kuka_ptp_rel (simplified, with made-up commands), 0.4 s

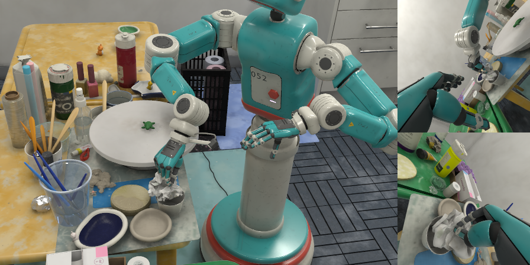R joints 103 19 -100 83 49 -64 79, 492 -15 87, 8 3 -100, 100 -1 8, 0, tips 10 27 81, 11 36 81, 4 30 42, -7 28 37, -14 27 33. L joints 30 63 -7 135 70 -49 1, 372 127 170, 41 -29 -86, -59 63 -49, 63, tips 10 8 81, 14 -69 82, 2 -69 83, -8 -70 80, -18 -67 68. Torso joints 112. Camera 1139 474 793, -68 -45 -58, -57 82 4

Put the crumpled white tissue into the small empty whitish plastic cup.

R: PTP_REL {A1 -2.24, A2 -0.52, A3 -0.76, A4 0.21, A5 -2.76, A6 0.51, A7 2.18}
